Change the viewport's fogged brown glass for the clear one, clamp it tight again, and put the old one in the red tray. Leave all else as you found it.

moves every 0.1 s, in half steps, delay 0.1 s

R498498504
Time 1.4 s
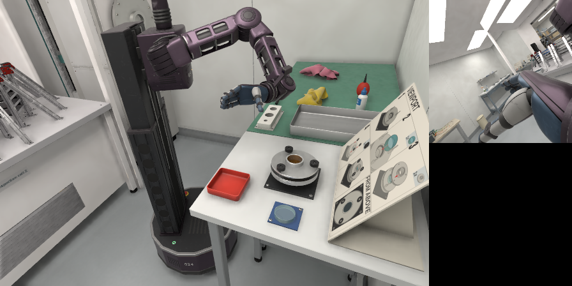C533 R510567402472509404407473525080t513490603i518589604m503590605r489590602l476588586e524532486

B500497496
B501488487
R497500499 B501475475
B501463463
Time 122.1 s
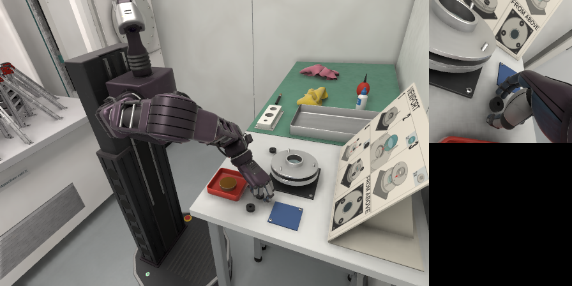C533 R519635387500600500570500429038t512514604i520565605m505565605r492534555l482533550e474551357

Rt500506500i500495500m500495500
Rt500512500i500489500m500488500
Ri500489500
Rt500505499i500498499m500498499l500500499
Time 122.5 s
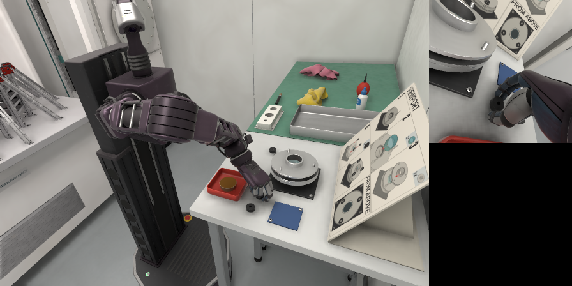C533 R519635387500600500570500429021t512522605i520556605m505556605r492534555l482533550e474551357

Rt501510497i499497499m500497498r500500498l500500498
Rt502517494i499494498m500494497l501500498
Ri499492498m500492497r500500498l501500498
Rt501511497i499493498m499493498r500500498l501500498
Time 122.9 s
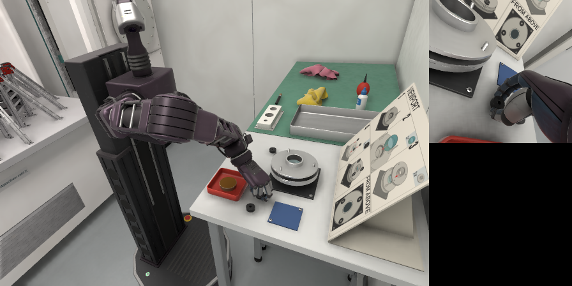C533 R519635387500600500570500429018t513526603i520556605m506557604r492534553l483533548e474551357

Rt500508498i499494499m499494498r500500498
Ri499495499r500500498l500500498
Rr500500498l500500498
Rr500500498
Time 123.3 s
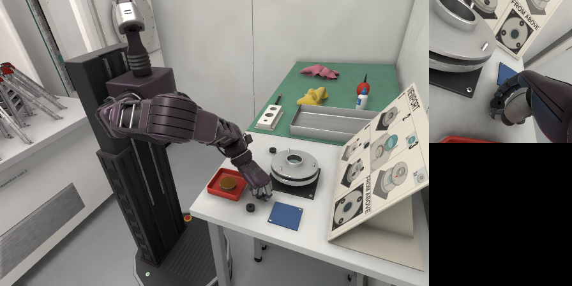C533 R519635387500600500570500429019t513525604i519556605m505556604r492534550l482533546e474551357

hold
Rr500500498l500501498
hold
hold
R500498500m500495499r500501499l500501499
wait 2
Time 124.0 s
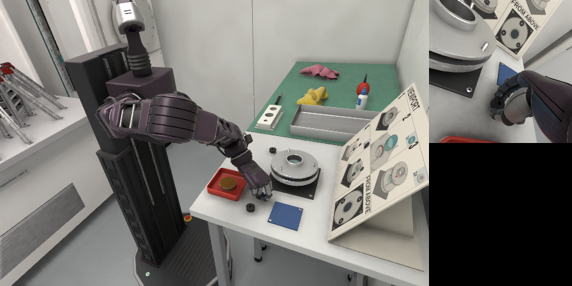C533 R519635387500600500570500429019t513525604i519556605m505556605r492535548l482535543e474551357

hold
R499478503r499501499
R499456503e486464505
R499424503
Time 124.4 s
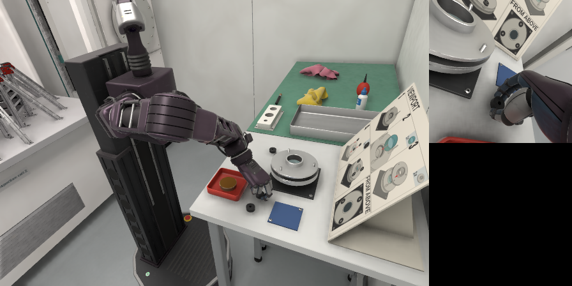C533 R520631387500600500570500429019t513525604i519556605m505556605r491535547l482535543e472548357

R503406505
R522400519
R545412535t500510498i500495499m500494498e503442544
R571444551498500501500t500509498e537464565
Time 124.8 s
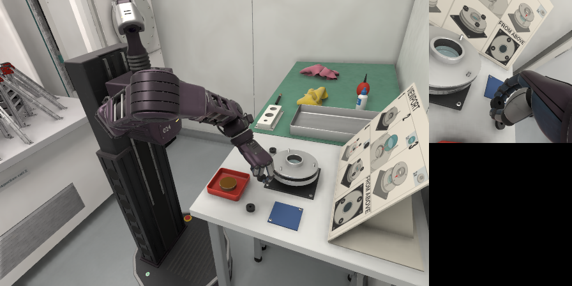C533 R523614389500600501570500429019t512525604i520556605m505556605r491536547l482535543e469536361

R583476558t500510498i500494499m500493498e553490568
R569508548t500511497
R543522531t501513496i499494498
R517520515t501515495i499493498m500492497
